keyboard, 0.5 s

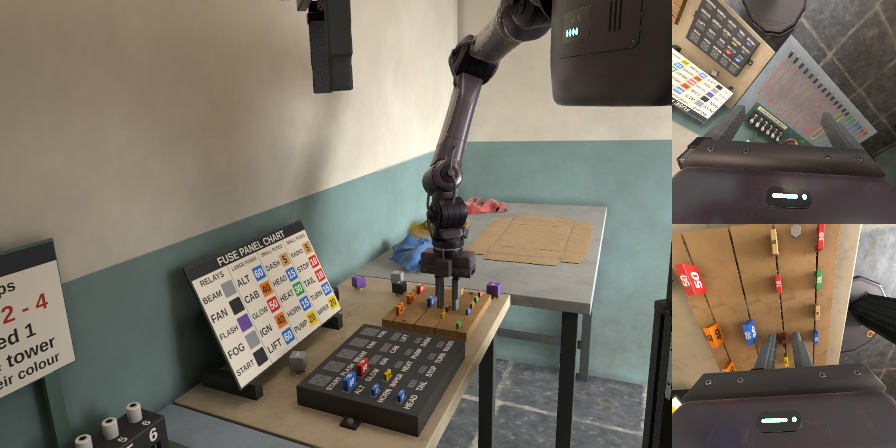R 225 460 1090, 0 100 0, 88 0 -48, 22. L -5 -18 536, 0 100 0, 16 0 -99, 110. Base. Camera 498, -1 24 97, 100 5 0

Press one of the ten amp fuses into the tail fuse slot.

R> f2 x22
